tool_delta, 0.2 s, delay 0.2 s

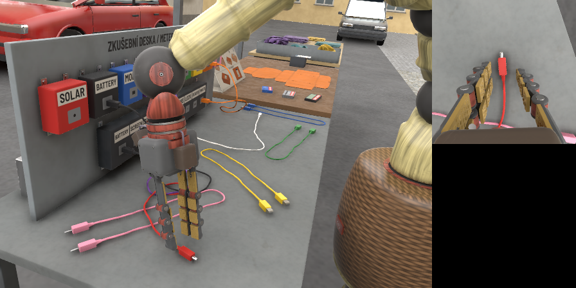R -30 387 497, 18 97 -14, -65 1 -76, 37. Base. Camera 435, 3 39 92, 100 -8 0

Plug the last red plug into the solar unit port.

R495501524501500498482 B500500500
